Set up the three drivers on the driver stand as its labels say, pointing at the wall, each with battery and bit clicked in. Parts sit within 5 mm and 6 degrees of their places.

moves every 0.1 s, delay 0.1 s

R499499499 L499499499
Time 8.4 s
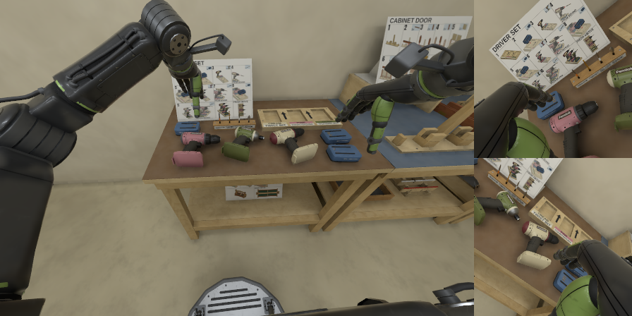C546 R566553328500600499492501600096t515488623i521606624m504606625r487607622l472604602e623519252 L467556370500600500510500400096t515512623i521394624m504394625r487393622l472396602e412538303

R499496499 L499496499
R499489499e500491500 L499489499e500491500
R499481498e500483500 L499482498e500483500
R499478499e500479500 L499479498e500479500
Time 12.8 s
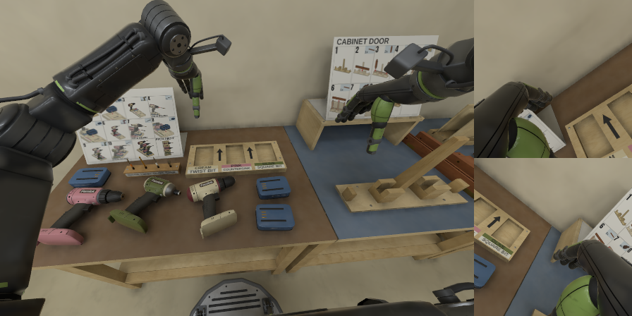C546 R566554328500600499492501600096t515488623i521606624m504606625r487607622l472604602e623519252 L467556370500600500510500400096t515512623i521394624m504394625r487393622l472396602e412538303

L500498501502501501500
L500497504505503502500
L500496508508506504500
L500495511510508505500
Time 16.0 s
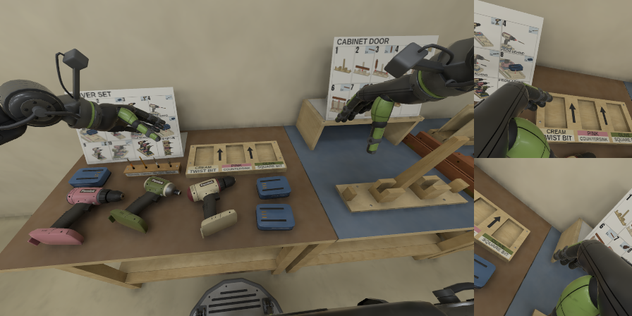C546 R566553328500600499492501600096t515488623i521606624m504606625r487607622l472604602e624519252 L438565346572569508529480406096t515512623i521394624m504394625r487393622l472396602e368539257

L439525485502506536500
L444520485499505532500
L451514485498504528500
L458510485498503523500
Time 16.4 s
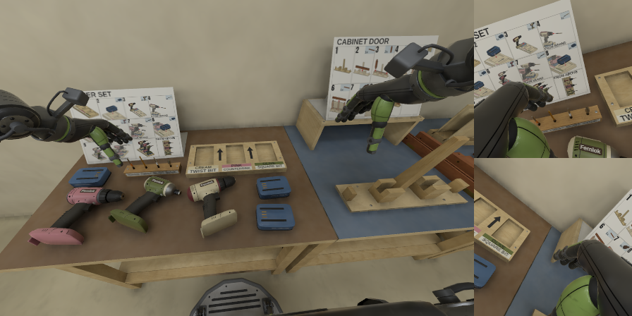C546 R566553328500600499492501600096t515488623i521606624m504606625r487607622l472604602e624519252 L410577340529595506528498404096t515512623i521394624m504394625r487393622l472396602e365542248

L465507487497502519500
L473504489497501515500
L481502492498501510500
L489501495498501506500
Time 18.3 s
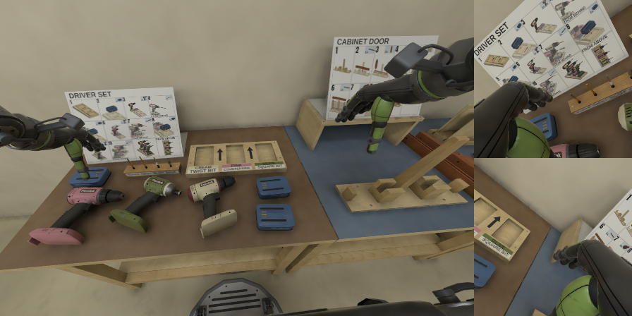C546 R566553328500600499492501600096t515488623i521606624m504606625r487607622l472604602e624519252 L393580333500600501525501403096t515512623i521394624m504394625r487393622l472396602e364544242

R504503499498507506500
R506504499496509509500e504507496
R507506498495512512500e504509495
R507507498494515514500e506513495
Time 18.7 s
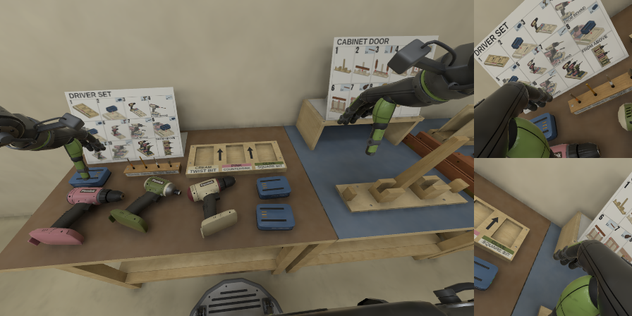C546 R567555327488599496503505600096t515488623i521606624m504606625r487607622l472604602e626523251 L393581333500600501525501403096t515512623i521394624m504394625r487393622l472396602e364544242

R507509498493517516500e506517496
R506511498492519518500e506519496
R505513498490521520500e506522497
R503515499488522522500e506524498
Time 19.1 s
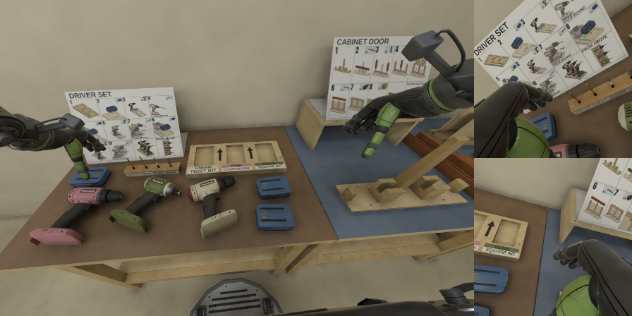C546 R569559327466594492523517596096t515488623i521606624m504606625r487607622l472604602e628529250 L393581333500600501525501403096t515512623i521394624m504394625r487393622l472396602e364544242

R500517500486523523500e505526501
R496518501483523524500e504529505
R492519501481523524500e503529507
R488520502479523524500e501530510
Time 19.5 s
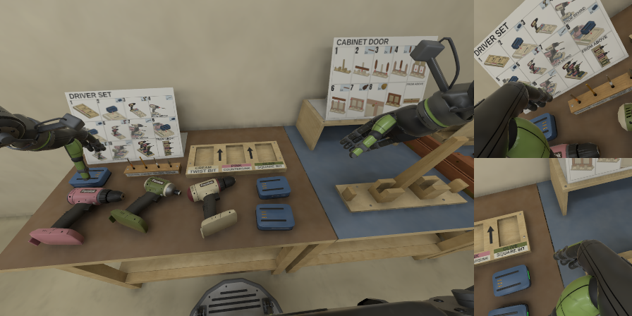C546 R567566327433574491542547577096t515488623i521606624m504606625r487607622l472604602e630541250 L393581333500600501525501403096t515512623i521394624m504394625r487393622l472396602e364544242

R483520502476523523500e499530514 Le501500500
R477521502473522521500e497531519
R472520503471520519500e493530525
R467520501469518516500e490527529
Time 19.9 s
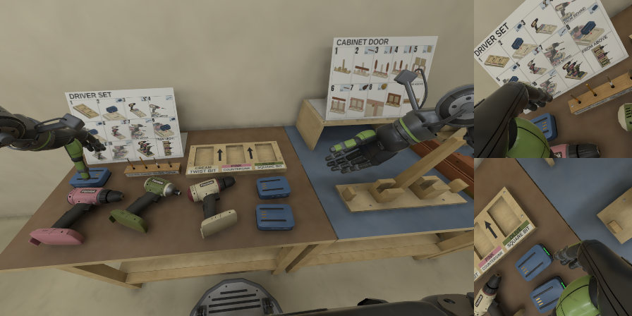C546 R559573328410544498540583538096t515488623i521606624m504606625r487607622l472604602e629554256 L393581333500600501525501403096t515512623i521394624m504394625r487393622l472396602e364544242

R463519499467516513500e489522529
R461518497466515508500e485518534
R459517495466513503500e482514537
R458515492466511499500e480508538
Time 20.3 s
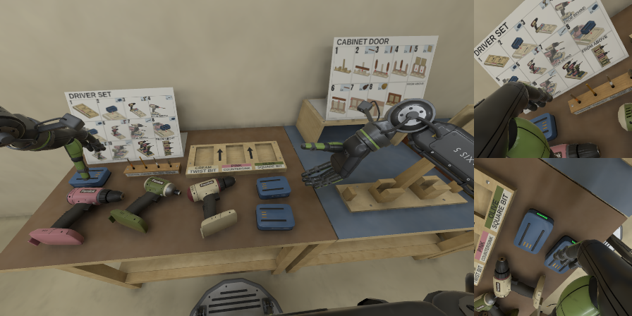C546 R543581328404527504526595485096t515488623i521606624m504606625r487607622l472604602e624564269 L393581333500600501525501403096t515512623i521394624m504394625r487393622l472396602e364544242

R459514488467510494500e478504538
R463513485468509488500e477497538
R467512483471508484500e475492537
R472511482473508480500e474487535
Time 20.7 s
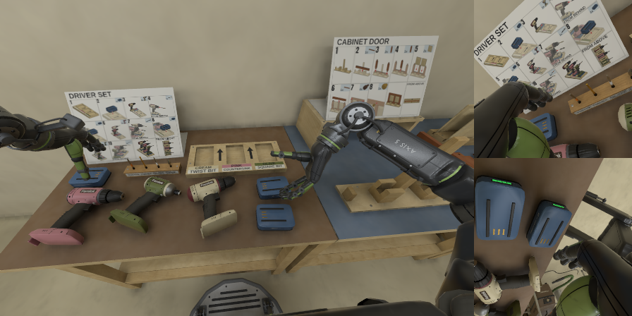C546 R525588323408538503528573438096t515488623i521606624m504606625r487607622l472604602e615565286 L393581333500600501525501403096t515512623i521394624m504394625r487393622l472396602e364544241

R478511482476509476500e473482533
R485510483480509472500e471480531
R491509483483509470500e472477527
R496507485487510470500e473473523
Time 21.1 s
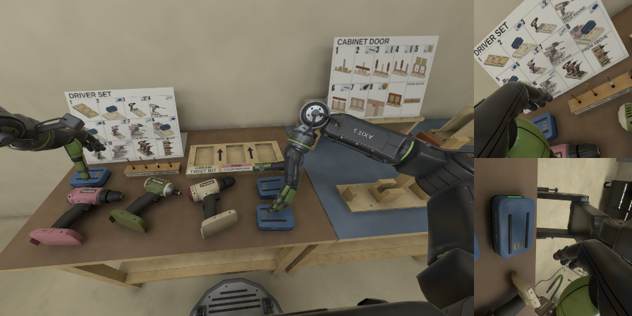C546 R516595315431572494538529412096t515488623i521606624m504606625r487607622l472604602e600556303 L393581333500600501525501403096t515512623i521394624m504394625r487393622l472396602e364544241

R501505488491511469500e474473520
R505503491493511469500e474473516
R508501493496511470500e476473513 Le501497500
R510500495498511471500e477475510
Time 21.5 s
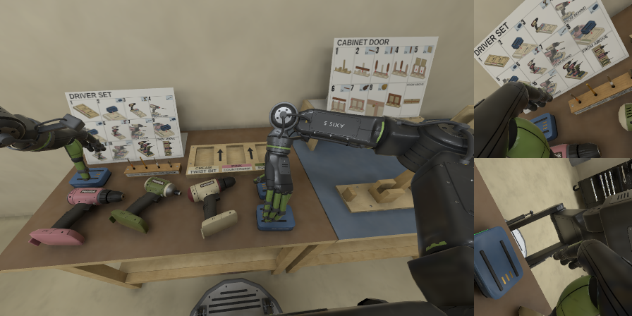C546 R518598311464593492531503405096t515488623i521606624m504606625r487607622l472604602e592547309 L393581333500600501525501403096t515512623i521394624m504394625r487393622l472396602e364544241

R511497496500511473500e480475507
R512496498502510476500e481477505
R511495499503509479500e484479503
R510495499503509482500e485482502
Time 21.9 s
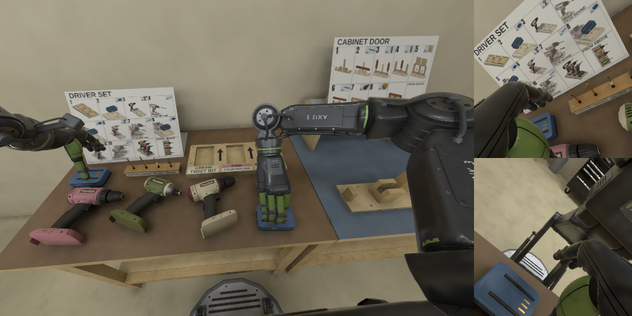C546 R524598310503600494514494401096t515488623i521606624m504606625r487607622l472604602e583536312 L393581333500600501525501403096t515512623i521394624m504394625r487393622l472396602e364543241

R509495500503508485500e488485501
R508495500502506488500e491488500
R506496500502504491500e493491500
R504498499501502495500
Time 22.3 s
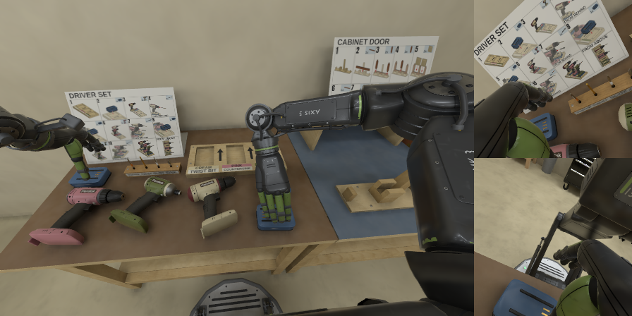C546 R528596310526596497502496400096t515488623i521606624m504606625r487607622l472604602e578529313 L393581333500600501525501403096t515512623i521394624m504394625r487393622l472396602e364543241

R502499499501501498500
hold
R501499499500500500500
hold
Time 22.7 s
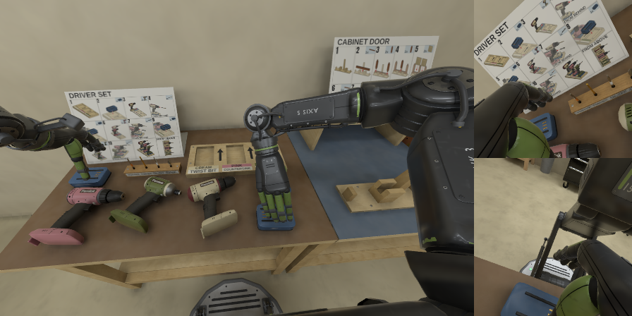C546 R529595310531595497499497400096t515488623i521606624m504606625r487607622l472604602e577528313 L393581333500600501525501403096t515512623i521394624m504394625r487393622l472396602e364543241

hold
hold
hold
R502499499
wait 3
R501505498
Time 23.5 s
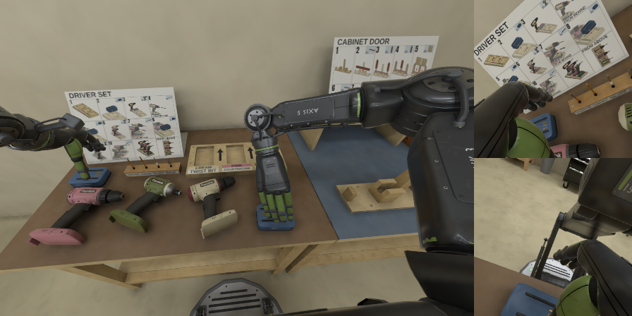C546 R530595310531595497499497400096t515488623i521606624m504606625r487607622l472604602e577528313 L393581333500600501525501403096t515512623i521394624m504394625r487393622l472396602e364543241

R501513498
R501525499
R501533500
R501536499
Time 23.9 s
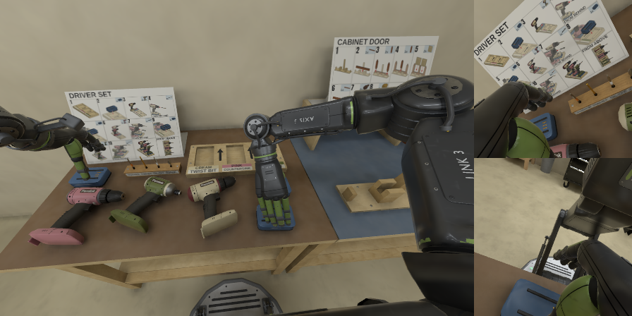C546 R530605310531595497499497400096t515488623i521606624m504606625r487607622l472604602e576534314 L393581333500600501525501403096t515512623i521394624m504394625r487393622l472396602e364543241

R502534499
R502525499
R501515499
R500507499
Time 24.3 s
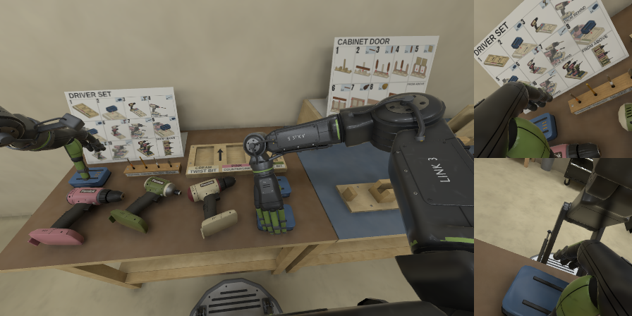C546 R530616310531595497499497400096t515488623i521606624m504606625r487607622l472604602e575539316 L393581333500600501525501403096t515512623i521394624m504394625r487393622l472396602e364543241

hold
R501499499
hold
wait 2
R502506500t500505501i500495501m500495500r500495500l500497502
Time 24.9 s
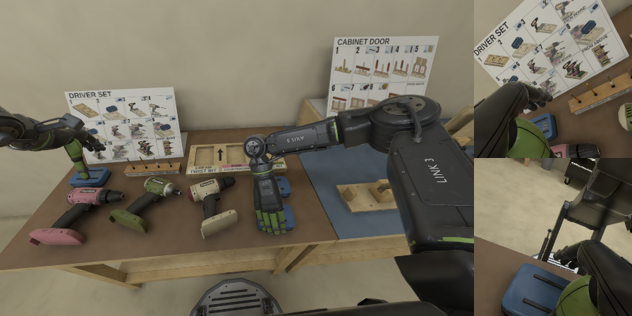C546 R530617310531595497499497400096t515488623i521606624m504606625r487607622l472604602e575540316 L393581333500600501525501403096t515512623i521394624m504394625r487393622l472396602e364543241

R502512501501500500500
R502516500i500493501m500495500r500495500l500497502
R502516500t500506500i500494500m500495500r500495500l500496502
R501510499500499500500t500506500i500495500m500495500r500495500
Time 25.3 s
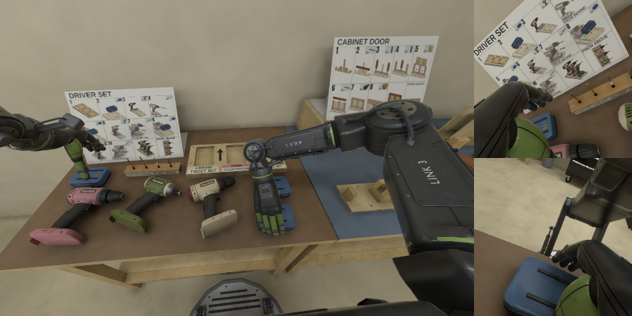C546 R530623310531595498499498400092t515493624i521599626m504601625r488601622l472601604e574543316 L393581333500600501525501403096t515512623i521394624m504394625r487393622l472396602e364543241

R501503499t500506500i500496500m500495500r500495500l500497502
Rt500506500i500495500m500495500r500495500
Rt500506500i500495500m500495500r500495500l500498501
Rt500506500i500496500m500495500r500495500l501495502
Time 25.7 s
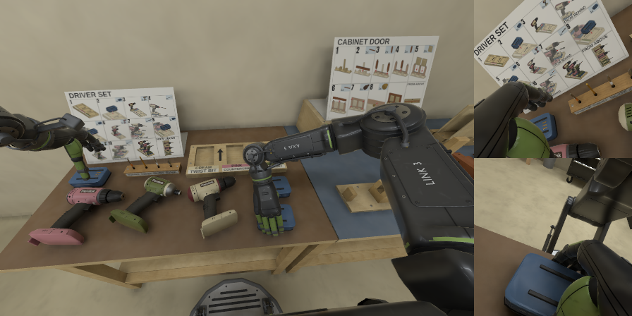C546 R530625310531595498500498400078t515501624i521592625m504595625r488595622l472597606e573545317 L393581333500600501525501403096t515512623i521394624m504394625r487393622l472396602e364543241

Rt500501500i500495500m500495500r500495500l500495502
Ri501500500m500495500r500495500
Rt500507501i500497500m500499500r500499500l500495501
R501500500t501523500i500491501m500497500r500498500
Rt502537496i499483500m500493500r500497500l500497501
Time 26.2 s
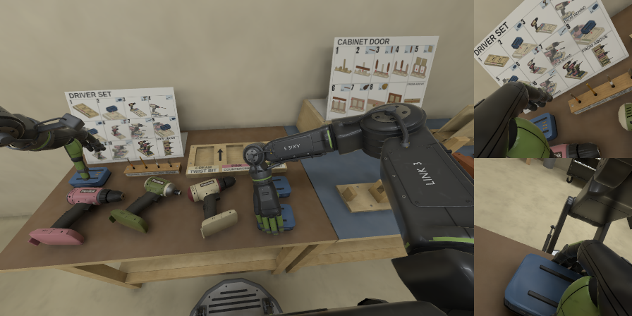C546 R530625310531595498500498400072t515503624i521589625m504590625r488590622l472590608e573545317 L393581333500600501525501403096t515512623i521394624m504394625r487393622l472396602e364543241

Rt502540494i499481499m500491499r500495500l500497501
Ri499480499m500490499l500496501
R501499499t501538494
R501494499i500480499
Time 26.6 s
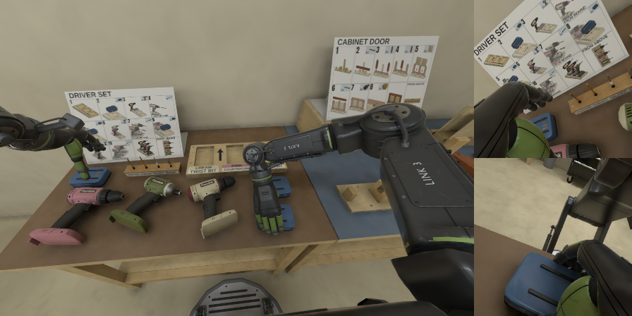C546 R530625310531595498500498400070t516505625i521589626m504590625r487590622l472590609e573545317 L393581333500600501525501403096t515512623i521394624m504394625r487393622l472396602e364543241

R501487499r501495500
R501478502500499500500e499485499
R500473505500496500500t499538493
R500473512500491501500
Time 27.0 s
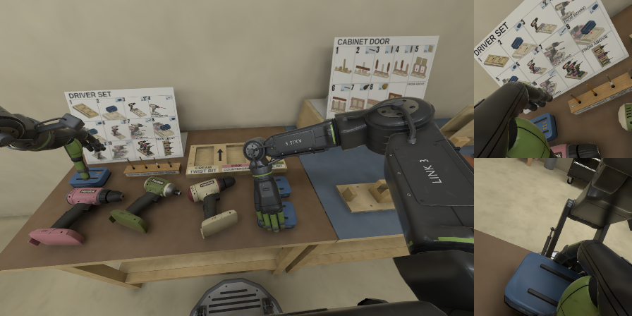C546 R530619311531595498502498400070t517505625i521589626m504590625r487590622l472589609e574542316 L393581333500600501525501403096t515512623i521394624m504394625r487393622l472396602e364543241

R500479518500487501500
R501486524500484500500
R501491526500482500500
R501494527501482500500
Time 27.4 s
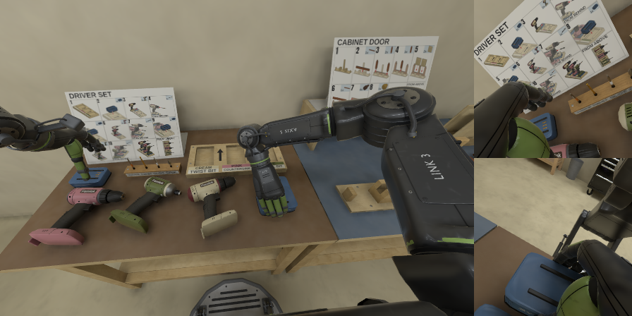C546 R530612320530595504522497402070t516505625i521589626m504590625r487590622l472589609e570537317 L393581333500600501525501403096t515512623i521394624m504394625r487393622l472396602e364543241

R501497528501482500500
R502498528501481500500t498538494
R502498528501481500500
R502498528501482500500
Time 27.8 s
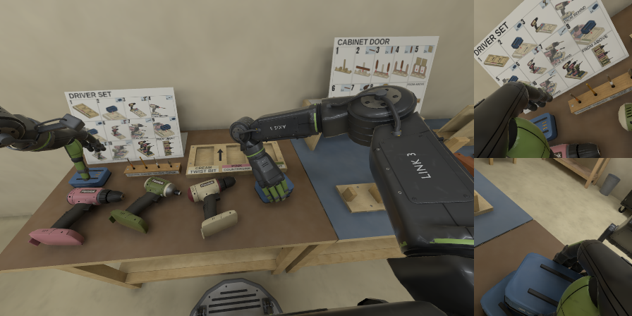C546 R531611333528595513548498412070t516505625i521589626m504590625r487590622l472589609e564537318 L393581333500600501525501403096t515512623i521394624m504394625r487393622l472396602e364543241

R501498528500482500500
R502498528500482500500
R502498528501482500500
R502498528501481501500
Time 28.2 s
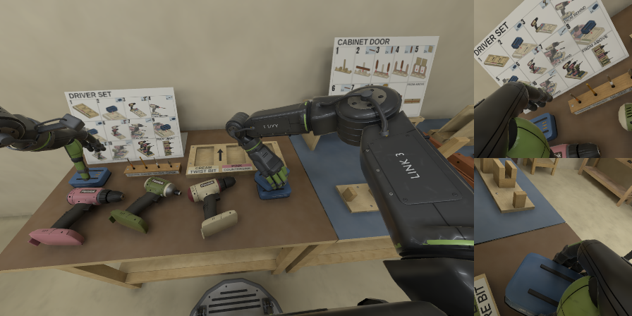C546 R531611346523595519570497428070t516505625i521589626m504590625r487590622l472589609e558538318 L393581333500600501525501403096t515512623i521394624m504394625r487393622l472396602e364543241

R501498528501481501500t498538494m501490499
R502498529501482500500
R502497529501482500500
R502498528501482501500
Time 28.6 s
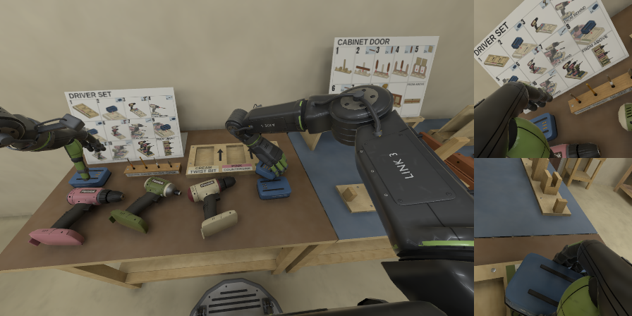C546 R531611359517595525587498450070t515505625i521589626m504590625r487590622l472590609e555537319 L393581333500600501525501403096t515512623i521394624m504394625r487393622l472396602e364543241

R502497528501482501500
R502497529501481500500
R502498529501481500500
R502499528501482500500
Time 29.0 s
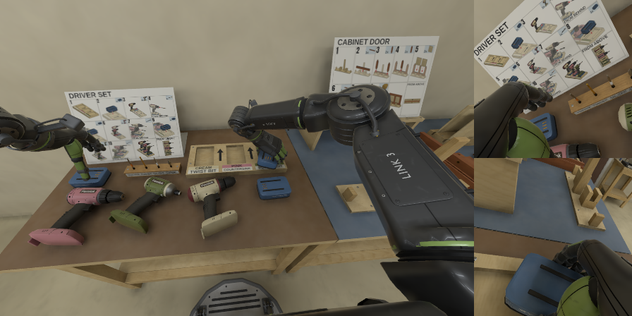C546 R531611372509595528597498476070t515504625i521589626m504590625r487590622l472590609e554537319 L393581333500600501525501403096t515512623i521394624m504394625r487393622l472396602e364543241

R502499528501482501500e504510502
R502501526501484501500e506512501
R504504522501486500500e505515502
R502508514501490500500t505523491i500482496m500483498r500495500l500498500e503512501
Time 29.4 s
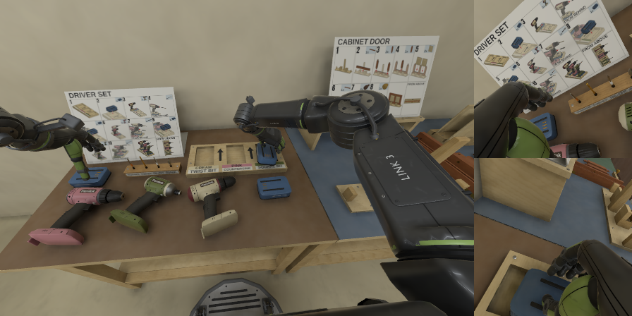C546 R531611384501595530600499501025t513537620i521571625m505581624r488585622l472587609e556540319 L393581333500600501525501403096t515512623i521394624m504394625r487393622l472396602e364543241

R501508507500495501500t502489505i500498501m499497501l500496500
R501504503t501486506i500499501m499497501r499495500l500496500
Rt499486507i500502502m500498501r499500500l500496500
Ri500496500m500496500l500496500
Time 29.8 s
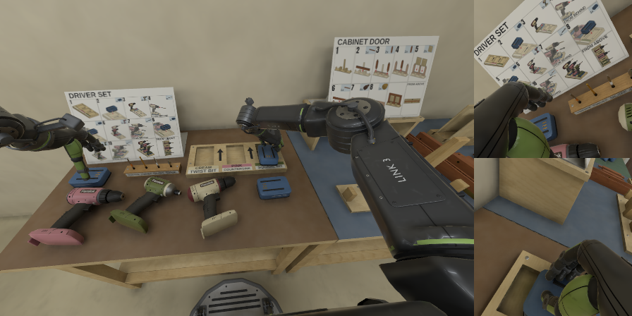C546 R531614388499596530600499508022t516533623i521566625m504575625r488582621l473582609e556543319 L393581333500600501525501403096t515512623i521394624m504394625r487393622l472396602e364543241

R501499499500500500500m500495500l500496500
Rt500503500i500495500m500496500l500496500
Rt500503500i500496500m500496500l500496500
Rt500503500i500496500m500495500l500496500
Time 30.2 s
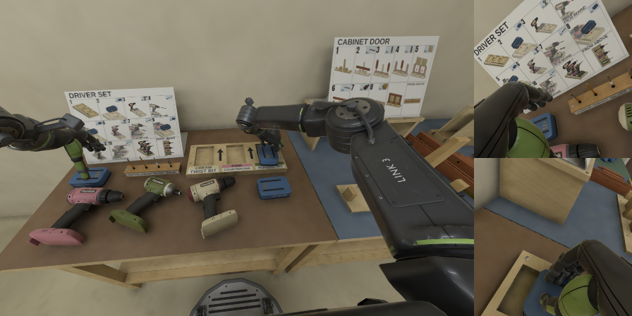C546 R531614388499596529600499508016t515534624i521561625m504568625r487583621l473578609e556543319 L393581333500600501525501403096t515512623i521394624m504394625r487393622l472396602e364543241

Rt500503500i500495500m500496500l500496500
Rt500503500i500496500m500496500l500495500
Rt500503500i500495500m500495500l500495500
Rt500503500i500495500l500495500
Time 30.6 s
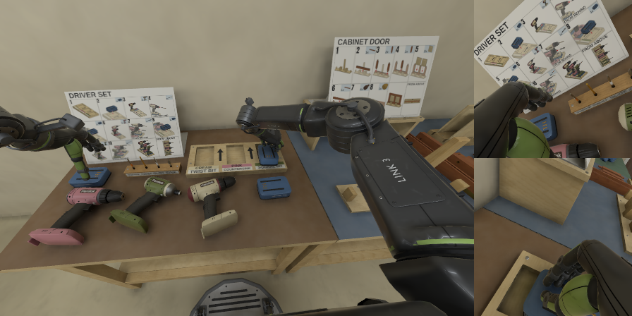C546 R531614388499596529600499508008t515537624i521555625m504563625r487583621l473572609e556543319 L393581333500600501525501403096t515512623i521394624m504394625r487393622l472396602e364543241

Rt500503500i500495500m500495500l500495500
Rt499503500i500497500m500495500l500495500
R501497499t499486500i500519501m500509500r500483500l500503500
R501494499t500474500i501526500m500523500r500494501l500516500
